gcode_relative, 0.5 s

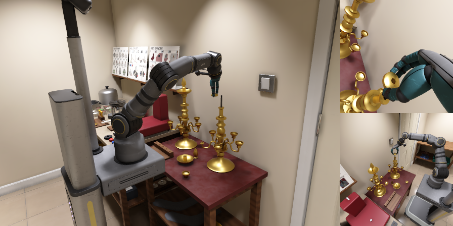R 553 -7 422, -1 0 -100, 82 57 0, 30, tips 13 18 104, 20 60 105, 5 61 105. Base. Camera -271 -860 704, 51 80 -31, 83 -55 -6

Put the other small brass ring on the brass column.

G91 G1 X13.9 Y-21.3 Z0.5 A-0.2 B0.2 C-2.9 S15.3
